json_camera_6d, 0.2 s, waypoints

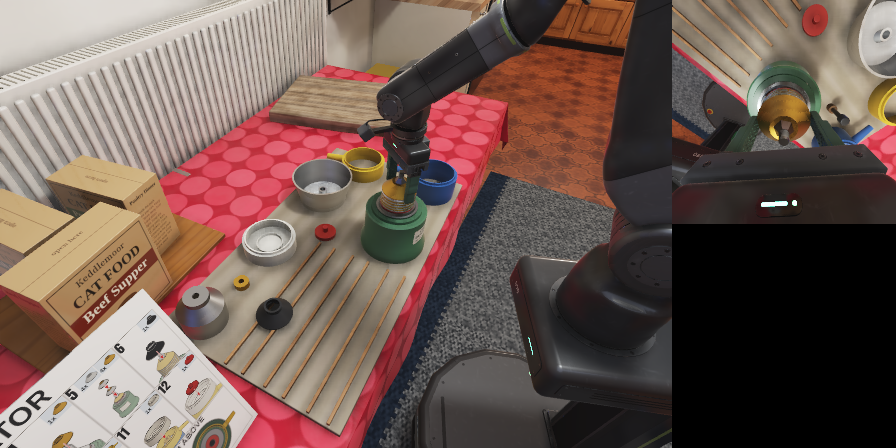R 139 -82 814, 0 72 69, -34 -65 68, 73. Base. Camera 687, 0 -72 -69
{"arm": {"position": [0.139, -0.082, 0.814], "rotation": [-0.941, 0.237, -0.243, -0.339, -0.649, 0.681], "gripper": 0.073}, "base": [0.000, 0.000, 0.000]}

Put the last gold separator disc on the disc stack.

{"arm": {"position": [0.139, -0.082, 0.814], "rotation": [-0.941, 0.237, -0.243, -0.339, -0.649, 0.681], "gripper": 0.088}, "base": [0.000, 0.000, 0.000]}
